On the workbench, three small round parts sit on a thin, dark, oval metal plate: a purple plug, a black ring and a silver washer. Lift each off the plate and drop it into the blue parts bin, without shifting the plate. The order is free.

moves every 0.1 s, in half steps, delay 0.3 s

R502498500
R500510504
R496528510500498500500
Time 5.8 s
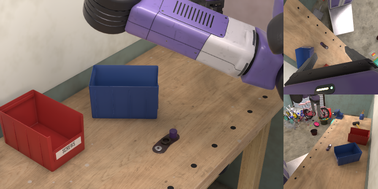C533 R538631518500600500529500404110e486577452

R489554520500492500500
R483578532500486500500
R479592537500480500500
R479596539502476500481
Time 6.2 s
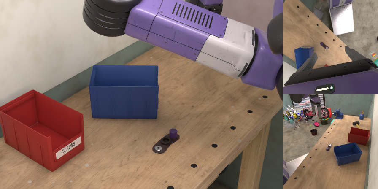C533 R537637521500600500531500405110e486580454

R479598539502474502500
R481598540502474502464
R481598540502474500500
R479598537502474500481
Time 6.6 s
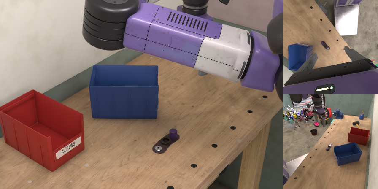C533 R532659529500600500547499412091e484591459

R481598536500474502500
R483600534500474502500
R485602530502474500500
R485602528502476500500e508576514
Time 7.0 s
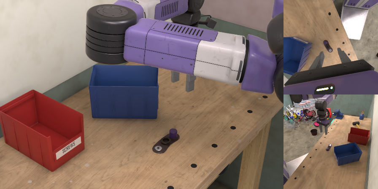C533 R528681537500600499563499423054e484603465

R489596522502480502500e510568514
R492588516502486502500
R496570510502492500500
R498548504
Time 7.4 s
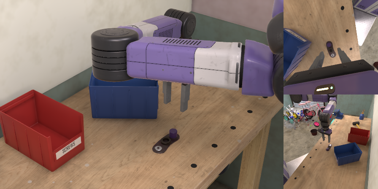C533 R524704543500600499576499435054e486618470

R500526500
hold
hold
hold
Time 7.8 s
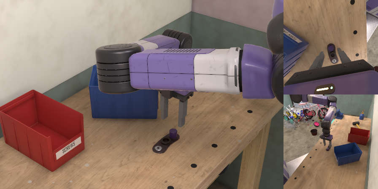C533 R524715545500600500578500438054e488625471

hold
hold
R502494498
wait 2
R502500500
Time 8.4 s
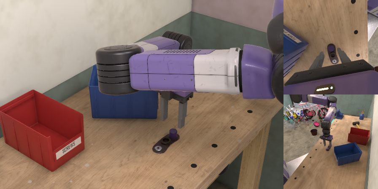C533 R524715545500600500578500438054e488625471

R504514500
R506530500
R506540500
R504540500
R504532500
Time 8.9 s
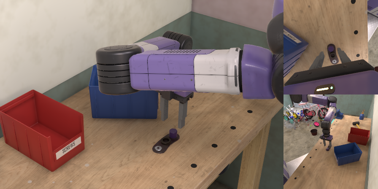C533 R524718545500600500578500438054e488627471

R502520500
R500508498
hold
R502498498
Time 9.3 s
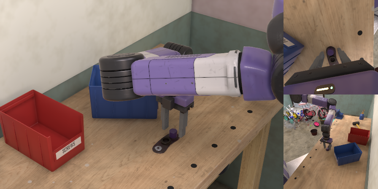C533 R525726545500600500578500438054e490631472

R502498500500500502467
hold
hold
hold
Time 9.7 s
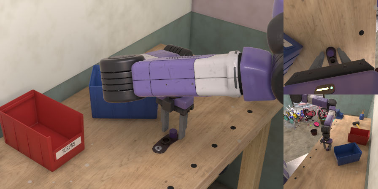C533 R525727545500600500578500438054e490631472

hold
hold
R502494498
R502480498500500500495
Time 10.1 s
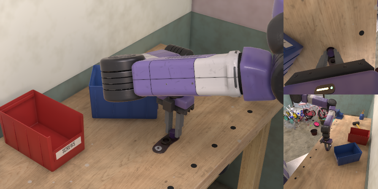C533 R525727545499600500578500438025e490631473

R500464500
R500454500
R502452500
R502468498
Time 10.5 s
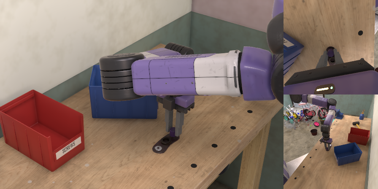C533 R525723545499600500578500438025e489629472

hold
hold
hold
hold
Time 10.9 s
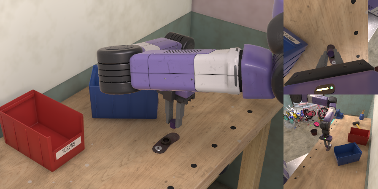C533 R525717545499600500578500438025e488625472

R502478500
R500456502
R494432508
R488416516
R479412531
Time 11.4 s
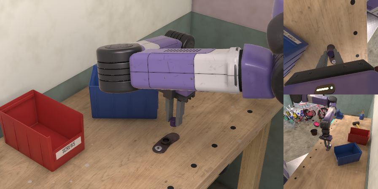C533 R525712545499600500578500438025e487623472

R469420545
R456438561
R446456573500498500500
R444474579
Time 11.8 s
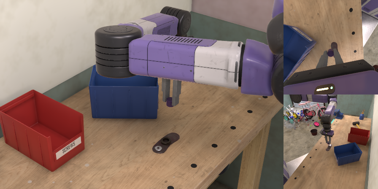C533 R520695552500600500578500438024e487612475

R442486580
R442496582
R442506580
R448530571
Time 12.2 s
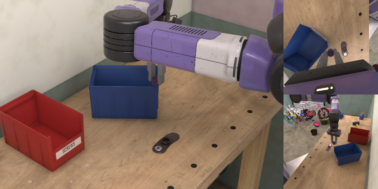C533 R508689569501600499579499438024e493610486

R456556559
R471582539
R485592520
R494590506
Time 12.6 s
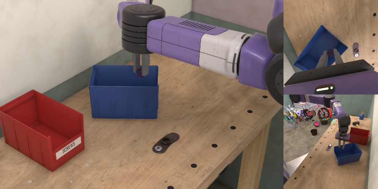C533 R496695584501600499579499438024e503615501

R498578498
R502556498
R502534498502500500514
R500516498
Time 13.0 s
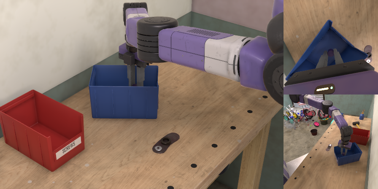C533 R494714587500600499579499438024e510626506

hold
hold
hold
R502496498
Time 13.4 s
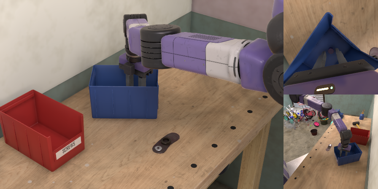C533 R494719587500600500579500438038e511629506

hold
hold
R502476498
R502452498
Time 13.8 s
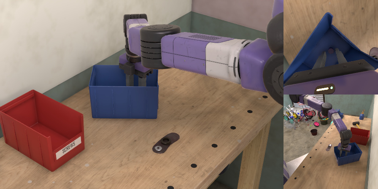C533 R494719587500600500579500438038e511629506

R502424496
R504404492
R508394482
R515398470500500500509
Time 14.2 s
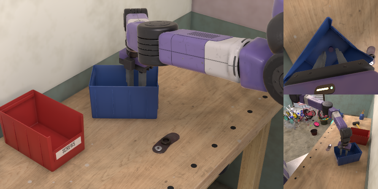C533 R494710587500600500579500438038e508623504

R525414447
R538438427e448468429
R544472411498500498500
R547502405
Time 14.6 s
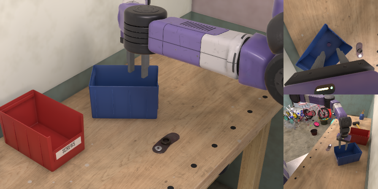C533 R497689580499600501579501438047e498611495

R547530405
R544548411
R542562419
R538570425
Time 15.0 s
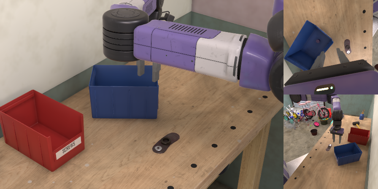C533 R507689561499600501579501438047e489610478

R534578435
R532582441
R525580455
R517574468
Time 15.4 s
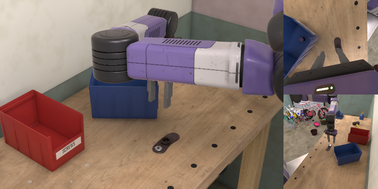C533 R515704545500600500579500438047e485618467

R509556480
R504536490
R502518498
hold
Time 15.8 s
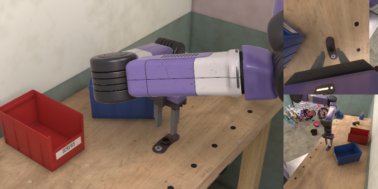C533 R518720537500600500579500438047e486627463

hold
hold
R500508500
R500520500
R502524500
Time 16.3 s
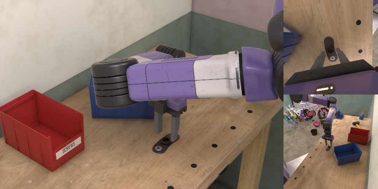C533 R518723537500600500579500438047e486628463

R502518500
R502508498
hold
hold
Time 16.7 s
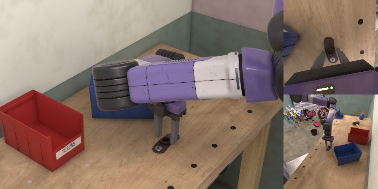C533 R518727537500600500579500438047e487631463

R500498500500500500482
hold
hold
hold
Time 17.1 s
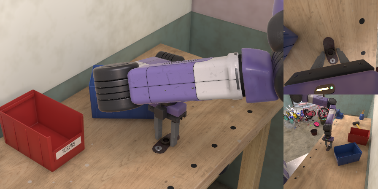C533 R518728537500600500579500438047e487631463

R502494498500500500494
R502480498
R502464500
R502454500
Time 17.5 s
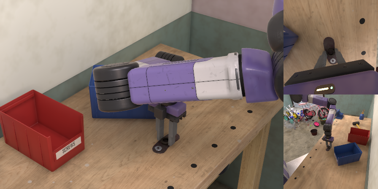C533 R518728537500600500579500438033e487631463

R500452500
R500468498
R500486500
hold
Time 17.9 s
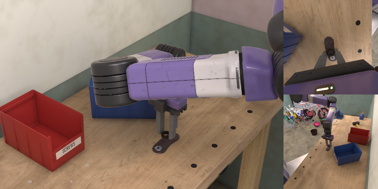C533 R519719537500600500579500438033e485626463

hold
R496482508
R487462520
R479440531
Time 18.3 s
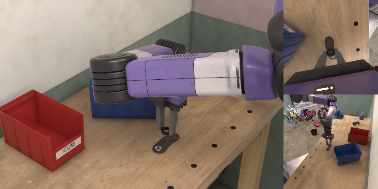C533 R518718537500600500579500438033e485625463

R475424543
R469418553
R464418559e507462536
R460426565e511466540
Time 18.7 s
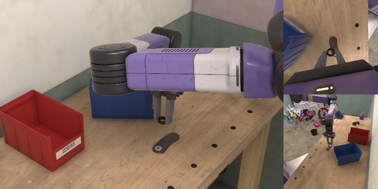C533 R514706544500600500579500438033e485618466

R456434571e517470548
R452446577e524478559
R450462581
R448482585
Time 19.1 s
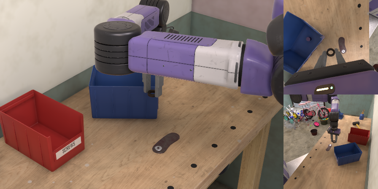C533 R505691558501600500579499438033e488611476

R448504585
R456538571
R467572551
R481594528
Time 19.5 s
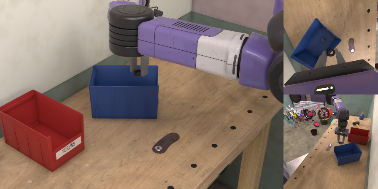C533 R494686577501600499579498438033e497610492

R492602510
R498596500
R500582498
R502558498
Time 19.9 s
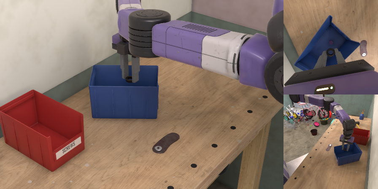C533 R489705584501600499579499438033e506621502

R500538498500500502513
R502516498
R502504498
hold
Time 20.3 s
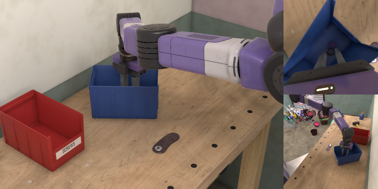C533 R489719584500600500579500438033e510628505

hold
R502496498
hold
hold
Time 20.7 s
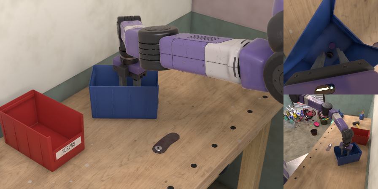C533 R489720584500600499579500438046e510629505

hold
R502478498
R502454498
R500426498
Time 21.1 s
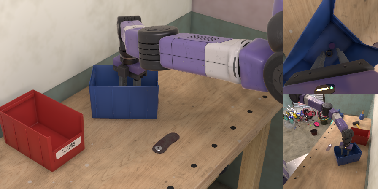C533 R489720584500600499579500438046e510629505

R502408498
R502396494
R506396488500500500490
R515408466
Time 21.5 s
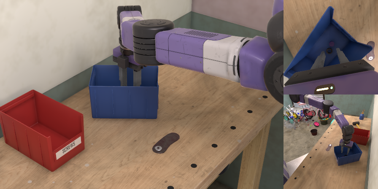C533 R489706584500600500579500438046e505621502

R524430443500500500481
R532468423
R540504411
R540530407
